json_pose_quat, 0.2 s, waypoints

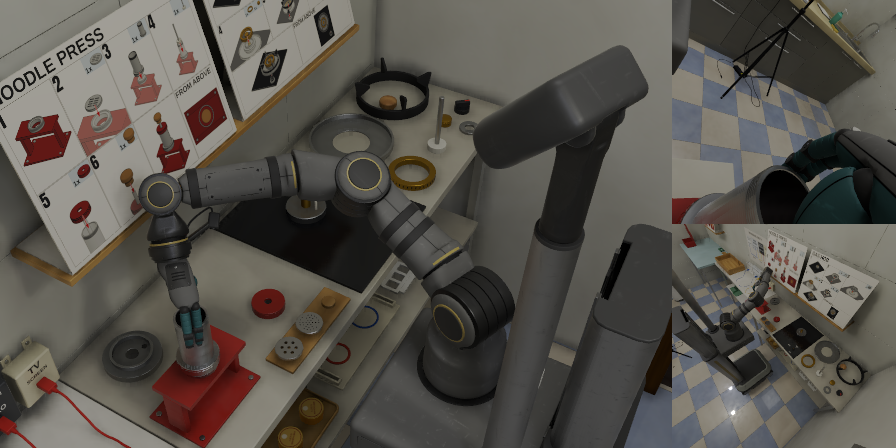R 449 214 209, 0 2 -100, -71 70 1, 61, tips 12 2 105, 18 76 105, 3 77 105. Base. Camera -151 801 1186, 36 -63 -69, -87 -49 0
{"arm": {"position": [0.449, 0.214, 0.209], "rotation": [0.005, -0.386, 0.922, 0.007], "gripper": 0.061, "thumb": [0.012, 0.002, 0.105], "index": [0.018, 0.076, 0.105], "middle": [0.003, 0.077, 0.105]}, "base": [0.000, 0.000, 0.000]}

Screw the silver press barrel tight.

{"arm": {"rotation": [0.003, -0.388, 0.922, 0.004], "gripper": 0.051, "thumb": [0.012, 0.007, 0.105], "index": [0.018, 0.070, 0.105], "middle": [0.003, 0.072, 0.105]}}
